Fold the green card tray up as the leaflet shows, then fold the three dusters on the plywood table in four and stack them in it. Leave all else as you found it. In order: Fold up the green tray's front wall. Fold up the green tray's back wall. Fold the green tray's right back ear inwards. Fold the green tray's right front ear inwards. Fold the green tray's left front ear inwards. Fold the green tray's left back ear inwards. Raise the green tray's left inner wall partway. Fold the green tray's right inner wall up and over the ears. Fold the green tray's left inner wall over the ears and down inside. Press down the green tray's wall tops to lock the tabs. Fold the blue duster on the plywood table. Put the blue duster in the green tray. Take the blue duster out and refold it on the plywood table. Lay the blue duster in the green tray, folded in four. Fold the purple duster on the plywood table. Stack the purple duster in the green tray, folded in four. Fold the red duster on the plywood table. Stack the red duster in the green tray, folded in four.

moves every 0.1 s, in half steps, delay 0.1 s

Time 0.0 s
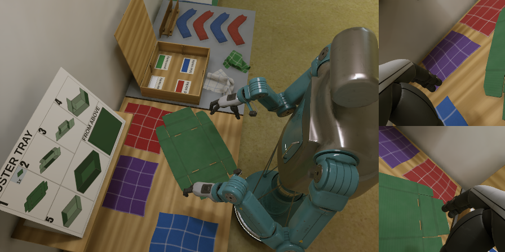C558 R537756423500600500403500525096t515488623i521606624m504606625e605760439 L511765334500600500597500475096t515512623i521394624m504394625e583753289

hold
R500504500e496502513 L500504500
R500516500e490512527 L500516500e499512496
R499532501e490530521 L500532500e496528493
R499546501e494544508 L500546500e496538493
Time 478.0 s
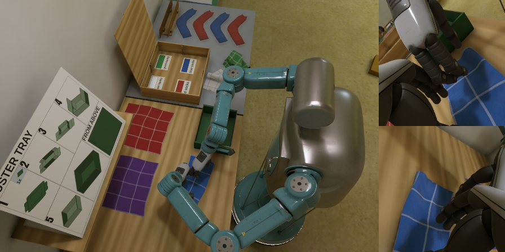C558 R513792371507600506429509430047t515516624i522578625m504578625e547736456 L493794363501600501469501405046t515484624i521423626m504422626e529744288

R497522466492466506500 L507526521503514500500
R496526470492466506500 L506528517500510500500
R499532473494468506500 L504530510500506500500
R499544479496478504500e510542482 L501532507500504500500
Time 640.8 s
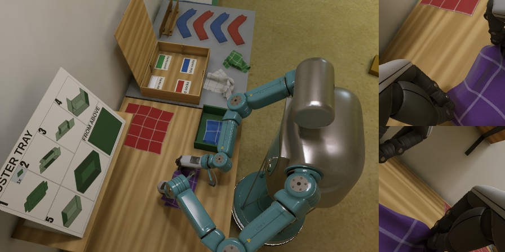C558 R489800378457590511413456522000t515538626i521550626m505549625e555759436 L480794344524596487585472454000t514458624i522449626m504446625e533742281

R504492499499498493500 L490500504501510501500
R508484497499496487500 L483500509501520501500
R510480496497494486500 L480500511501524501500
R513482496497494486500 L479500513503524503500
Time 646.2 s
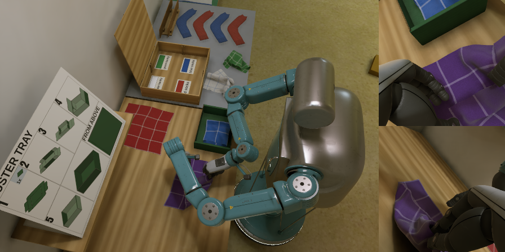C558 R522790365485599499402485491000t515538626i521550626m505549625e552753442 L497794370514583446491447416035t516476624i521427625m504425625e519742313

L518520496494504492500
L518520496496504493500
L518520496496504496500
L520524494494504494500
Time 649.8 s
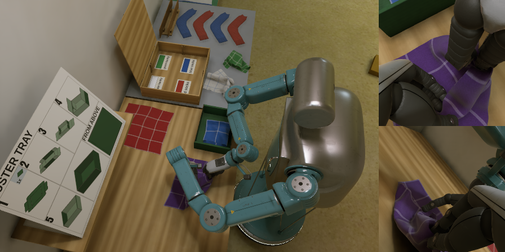C558 R522790365485599499402485491000t515538626i521550626m505549625e552753442 L504803361519578440482443420016t515469625i521437625m504437625e521747309

Lt500495500i500504500m500504500
Lt500495500i500504500m500504500
Lt500495500i500504500m500505500
Lt500495500i500505500m500505500
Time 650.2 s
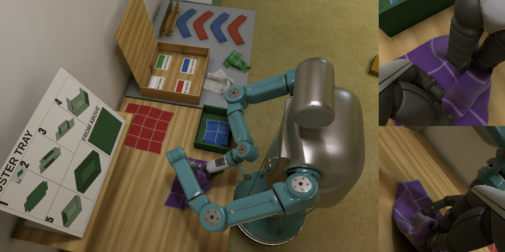C558 R522790365485599499402485491000t515538626i521550626m505549625e552753442 L504803361519578440482443420006t515463625i521442625m504442625e521747309

Lt500495500i500505500m500505500
Lt500494500i500505500m500505500
Li500506500m500505500
Lt500494499i500507499m500506500
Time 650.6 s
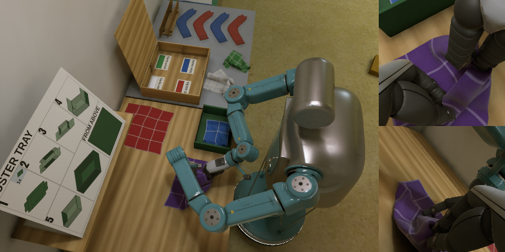C558 R522790365485599499402485491000t515538626i521550626m505549625e552753442 L504803361519578440482443420000t515459625i521445626m504447626e521747309

Lt500496498i500505498m500502499
Lt501482495i499513496m500507497
Lt502471489i498519492m501510495
Lt504464484i497523489m501513493
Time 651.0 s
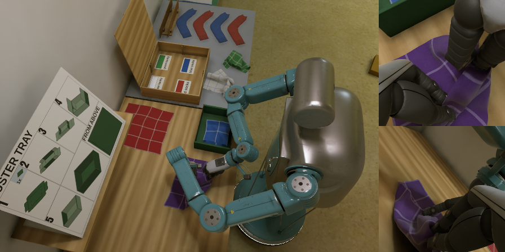C558 R522790365485599499402485491000t515538626i521550626m505549625e552753442 L504803361519578440482443420000t515460626i522447626m504449626e521747309

hold
hold
hold
hold
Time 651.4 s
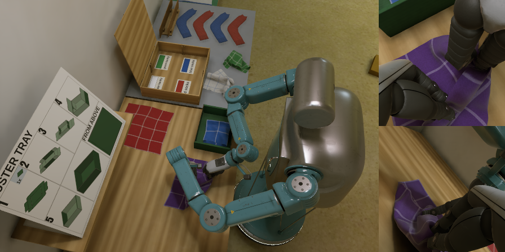C558 R522790365485599499402485491000t515538626i521550626m505549625e552753442 L504803361519578440482443420000t515458626i521448626m506450626e521747309

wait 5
L499492493504494504500
L496484484508486506500
L496480479510482507500
L499480482511482508500
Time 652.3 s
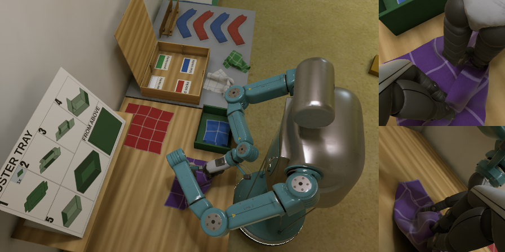C558 R522790365485599499402485491000t515538626i521550626m505549625e552753442 L503801359520581445489446417000t515457626i522448626m506450626e522746305

L500480483511484508500
L499482482511484508500
L499484482511484506500
L497486483511484506500
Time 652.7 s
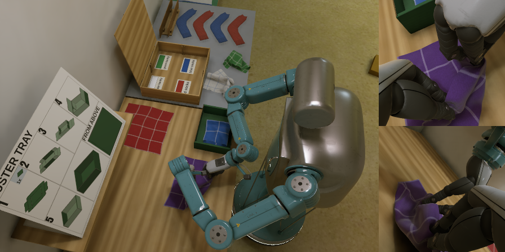C558 R522790365485599499402485491000t515538626i521550626m505549625e552753442 L503797356521586454503453412000t515457626i522448626m506450626e525745296

L497486483509482508500
L499488484509482511500
L500488483509484511500
L500488483507484510500
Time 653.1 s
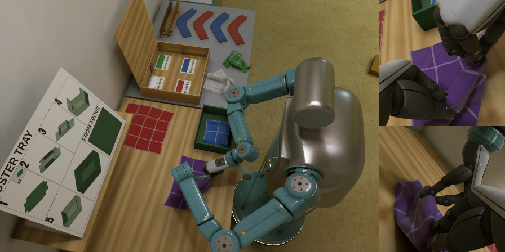C558 R522790365485599499402485491000t515538626i521550626m505549625e552753442 L503794353520591463517460410000t515457626i522448626m506450626e529743288

L501488484509482508500
L501490484509482508500
L499490484509484511500
L500490486509484511500
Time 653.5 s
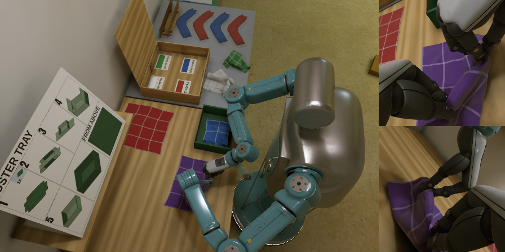C558 R522790365485599499402485491000t515538626i521551626m505549624e552753442 L503792350518594471531467411000t515457626i522448626m506450626e534742280

L503492486509482511500
L501494484507482510500e523484469
L500494486507484510500
L500494489507484510500
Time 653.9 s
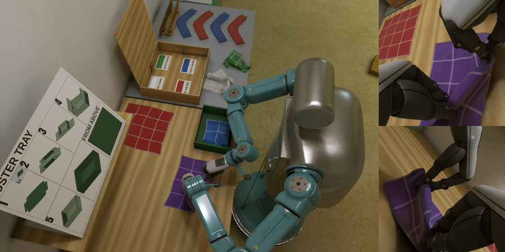C558 R522790365485599499402485491000t515538626i521551626m505549624e552753442 L503790347513597478544475414000t515457626i522448626m506450626e539740274

L500496492506490506500
hold
hold
hold
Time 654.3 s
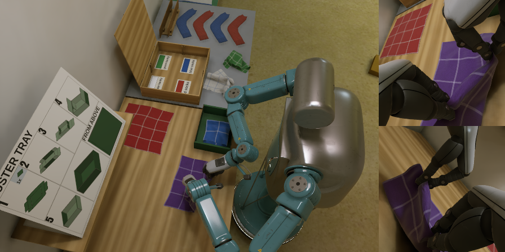C558 R522790365484599499402484491000t515538626i521551626m505549624e551753442 L503790346511598482549479416000t515457626i522448626m506450626e542738270

hold
R497500503 B498500500
R490502504 B495500500
R486500506 B492500500
R482500504 B490500500
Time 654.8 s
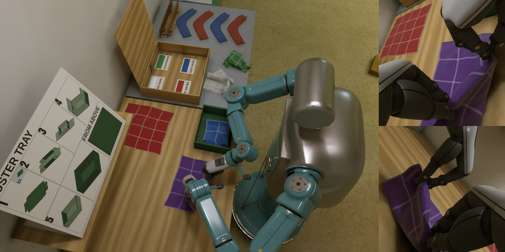C558 R522790365485599499402485491000t515538626i521551626m505549624e552753442 L503790346511598482549479416000t515457626i522448626m506450626e543738270

R477500506 B489500500
R475500506e496490510 B488500500
R472500509e496488510 B486500500
R470500507 B485500500
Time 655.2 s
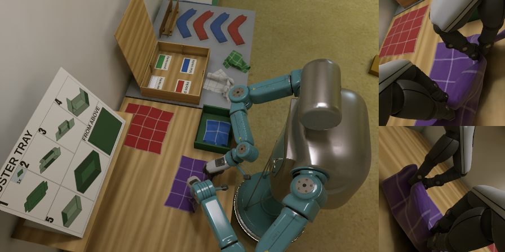C558 R522790365485599499402485491000t515538626i521551626m505549624e556752442 L507790345511598482549479416000t515457626i522448626m506450626e547738269

R470500507 B485500500
R470500507 B486500500
R469500509 B486500500
R472500506 B486500500
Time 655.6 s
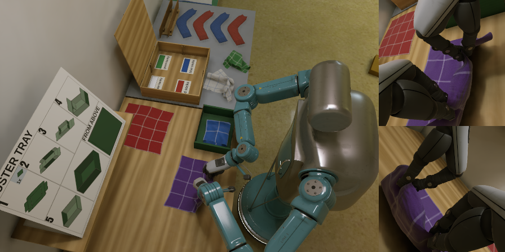C558 R522790365485599499402485491000t515538626i521551626m505549624e562750442 L515790343511598482549479416000t515457626i522448626m506450626e554738267

R476500507 B488500500
R480498506 B490500500
R482500504499500501500 B491500500
R486500503 B493500500
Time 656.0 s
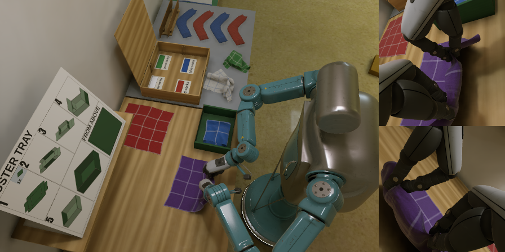C558 R522790366485599499402485491000t515538626i521551626m505549624e567750441 L520790342511598482549479416000t515457626i522448626m506450626e559738266

R492500503 B496500500
hold
hold
hold
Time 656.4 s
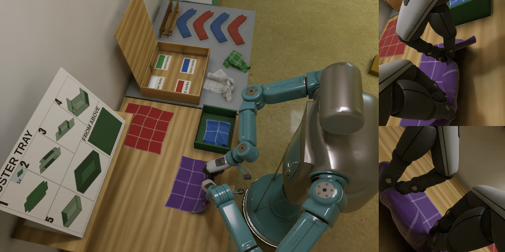C558 R522790366484599498402484491000t515538626i521551626m505549624e569749441 L522790341511598482549479416000t515457626i522448626m506450626e561738265

hold
hold
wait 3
R508506500500502500500 L506506497501498501500
R514514500500506497500 L513514496503496503500
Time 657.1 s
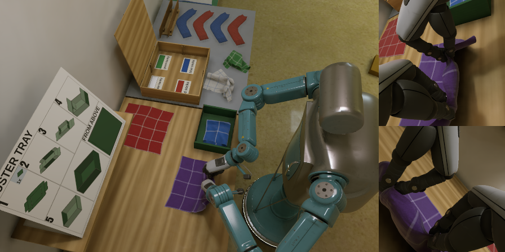C558 R522790366484599498402484491000t515538626i521551626m505549624e569749441 L522790341511598482549479416000t515457626i522448626m506450626e561738265

R518518499500508497500 L516518496503494503500
R520516500500508497500 L514516494503494503500
R520516500501508496500 L514516494503496503500
R518516499501508496500 L514518494504496501500
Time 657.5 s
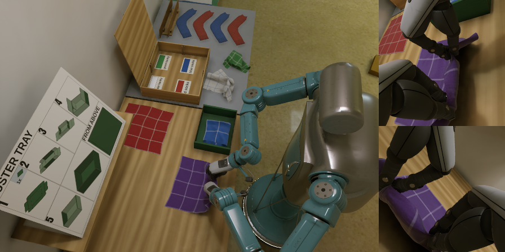C558 R526794366486599499401486497000t515538626i521551626m505549624e570752440 L525793340510598485553482417000t515457626i522448626m506450626e564738263

R520518497500508497500 L514518494504494501500
R520518500500506497500 L514516494503494503500
R518518501501506496500 L516516496503496503500
R517516500500506497500 L513516496503496503500
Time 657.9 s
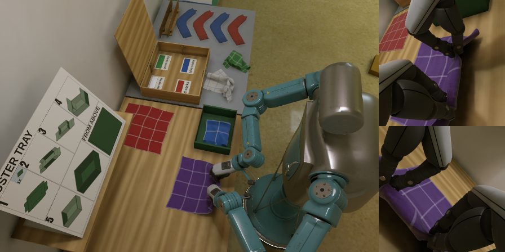C558 R530797365489599500401489502000t515538626i521551626m505549624e572755438 L528797339508599487556485419000t515457626i522448626m506450626e567738260

R511510500501504499500 L508510497
hold
hold
hold
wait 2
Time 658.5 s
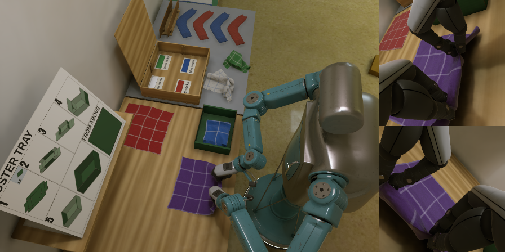C558 R532799365490599501401490504000t515538626i521551626m505549624e573756437 L529799339508599489557486419000t515457626i522448626m506450626e569738259

R504506499499502499500 L504506499501498501500
R510514499499504499500 L508514497
R511518497500506497500 L511518497504498501500
R510518499500506497500 L511516497504498501500
R510516499 L511516497503498503500
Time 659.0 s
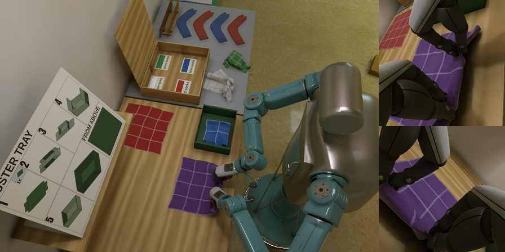C558 R534801365491600501401491506000t515538626i521551626m505549624e573758436 L531801338507599490559488420000t515457626i522448626m506450626e570738258

R511516500500504497500 L511518497503498503500
R511518500500506497500e503504494 L510518499503496503500
R510518499 L508516497
R506510500500502500500
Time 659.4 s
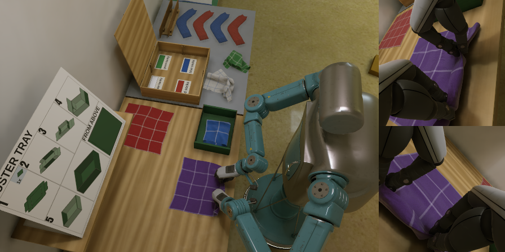C558 R536805365493600501401493510000t515538626i521551626m505549624e575760435 L533805338505600492560491421000t515457626i522448626m506450626e572738257

L501502499503500500500
L500500500
L500500500500500500500
hold
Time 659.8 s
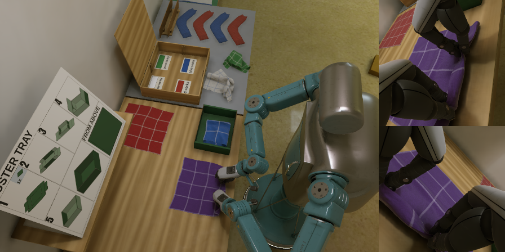C558 R537806365493600501401493511000t515538626i521551626m505549624e575760435 L534806338505600494561492421000t515457626i522448626m506450626e573738257

L500500500
Rt503529487i498482492m500495497
Rt501510495i500499499m499508500
R503500500t500489499i500516501m500517501
R503498500t500480499i500523499m500522501
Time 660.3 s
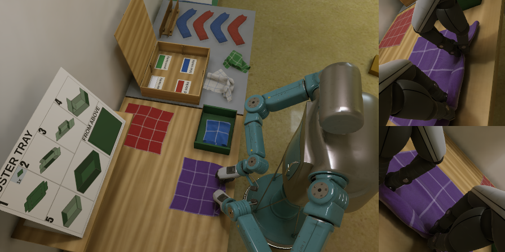C558 R537806365493600501401493511000t515539625i521551626m504550624e575760435 L534806338505600493561491421000t515457626i522448626m506450626e573738257

R503498500t500476500i499524499
R501498499t500486500i500513499m500512500
R501498499t500495500m500506500
R504498499
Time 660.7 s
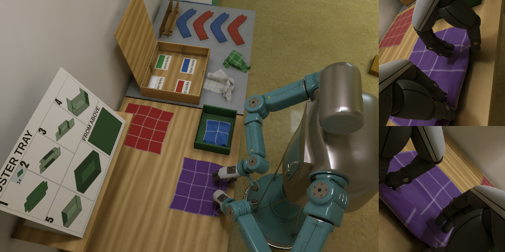C558 R538806365493600501401493511038t515520624i521574625m504571625e575760435 L534806338505600493561491421000t515457626i522448626m506450626e573738257

Rt500501500i500499500
hold
R503500500
hold
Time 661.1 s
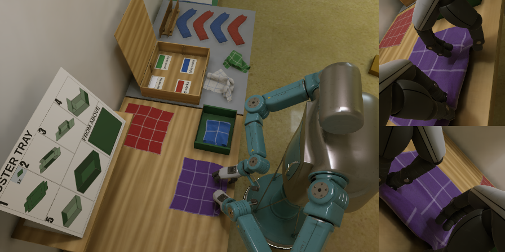C558 R538806364493600501401493511043t515518624i521575625m504575625e575760435 L534806338505600493560491421000t515457626i522448626m506450626e573738257

hold
hold
R497500492497502494500
R494500486493504490500
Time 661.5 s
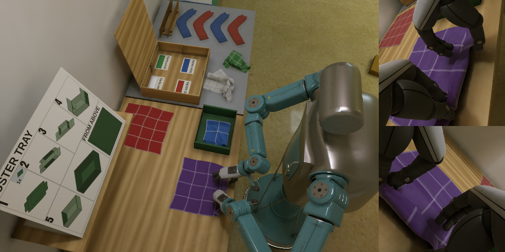C558 R538806364493600501401493511042t515518624i521575625m504575625e575760435 L534806338505600493560491421000t515457626i522448626m506450626e573738257

R491500483491504489500
R493500484491502489500
R493500487490502490500
R496500490490504490500
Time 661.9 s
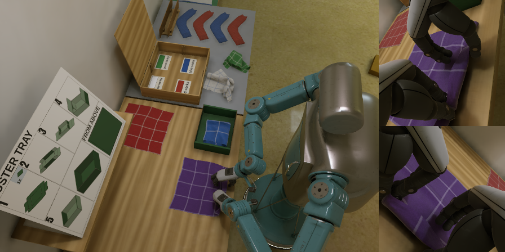C558 R537806361502600495401502514042t515518624i521575625m504575625e575761432 L534806338505600493560491421000t515457626i522448626m506450626e573738257

R494500492489504489500
R497500492490504487500
R499500493491504489500e496496501
R503500492490504490500e493490504
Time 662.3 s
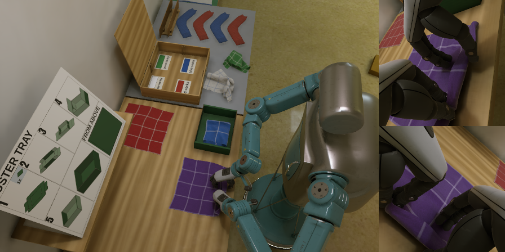C558 R537806359510599487402512516042t515518624i521575625m504575625e576761432 L534806338505600493560491421000t515457626i522448626m506450626e573738257

R503500494489504489500e493490507
R504498496490504487500
hold
hold
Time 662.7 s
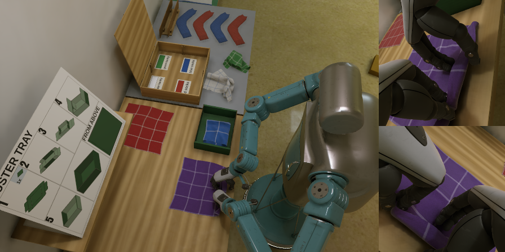C558 R538805357517596480404521518042t515518624i521575625m504575625e575760433 L534806338505600493560491421000t515457626i522448626m506450626e573738257

hold
R503502500t500503500i500498500m500497500e496492504
Rt500508500i500492500m500492500e493486504
R503502500t500502500i500499500m500499500
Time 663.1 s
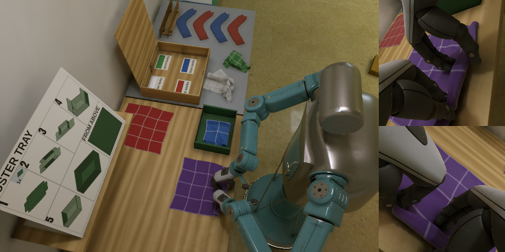C558 R538806357517596480404521518039t515520624i521574625m504574625e574759433 L534806338505600493560491421000t515457626i522448626m506450626e573738257

R504502499t501511498i500493499m500497499e493490501
Rt500503500i500497500m500496500e493492501
R503500497t500503500i500496500m500496500
R506500497t499501501i500497501m500496501
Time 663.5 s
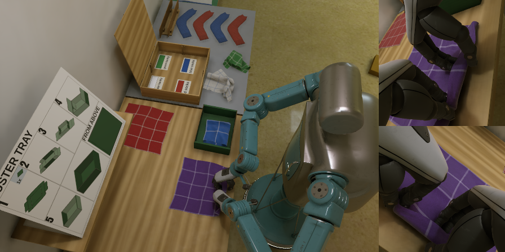C558 R539806357517596480404521518026t516528623i521568625m504570625e573757434 L534806338505600493560491421000t515457626i522448626m506450626e573739257

R507502499t500504499i500497499m500499499
R507502499t501515496i499490497m500495498
R507500499t500501500i500498500m500499500
R507500499t500506499i500495499m500497500
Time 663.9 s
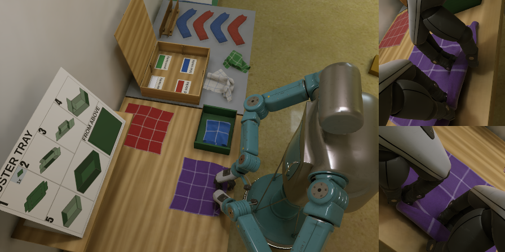C558 R540806356517596480404521518013t516535622i521561624m504565624e573758433 L534806338505600493560491421000t515457626i522448626m506450626e573738257

Rt499493502i500505501m500501501
R500500500i500504501
Rm500501501
hold
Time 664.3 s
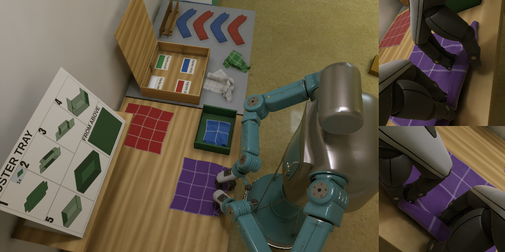C558 R541806356517596480404521518019t515531624i521564625m504565625e573758433 L534806338505600493560491421000t515457626i522448626m506450626e573738257

hold
R504500501
R511500503504500499500
R513502504507500499500
R511502506507498499500
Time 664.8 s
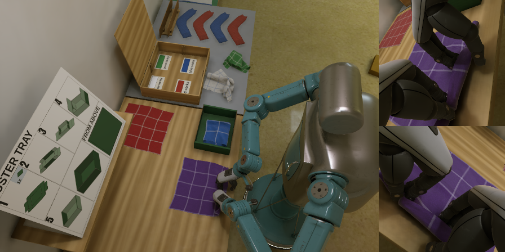C558 R542806357518597481404521518021t515529624i521565625m504565625e573758433 L534806338505600493560491421000t515457626i522448626m506450626e573738257

R507500507506498500500
R506500508506500500500
R504500507504500499500
R503500508504500499500
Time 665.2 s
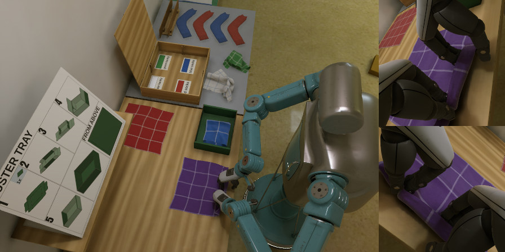C558 R544807358518597486404521518021t515529624i521565625m504565625e573758433 L534806338505600493560491421000t515457626i522448626m506450626e573738257

R503500511504500499500
R504502510506500500500
R504502510506498500500
R504500510504498499500
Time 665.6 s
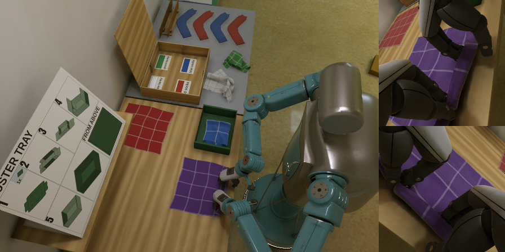C558 R545807360519598489404520519021t515529624i521565625m504565625e573757433 L534806338505600493560491421000t515457626i522448626m506450626e573738257

R504500513506500497500
R503500511
R503500511504500499500
R503500514506500500500
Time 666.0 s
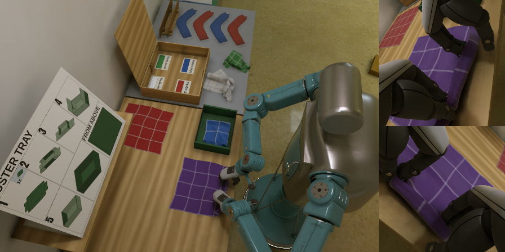C558 R545807363520598492404521519021t515529624i521565625m504565625e573757434 L534806338505600493560491421000t515457626i522448626m506450626e573738257

R503500514506500500500
R504500513504500499500
R503500508
Re497492503
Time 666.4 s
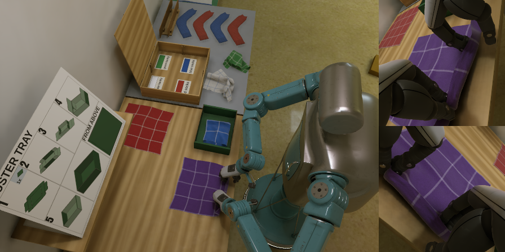C558 R546807366521598495404521520021t515529624i521565625m504565625e573757435 L534806338505600493560491421000t515457626i522448626m506450626e573738257

hold
hold
hold
hold
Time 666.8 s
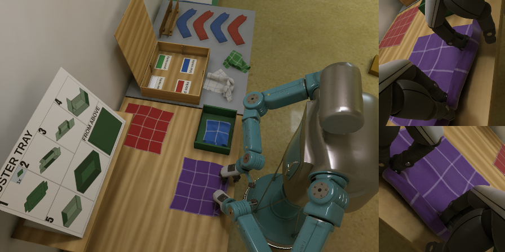C558 R546807366521598496404521520021t515529624i521565625m504565625e572756436 L534806338505600493560491421000t515457626i522448626m506450626e573738257

hold
R501500504
R504500510
R504502513
R506500511
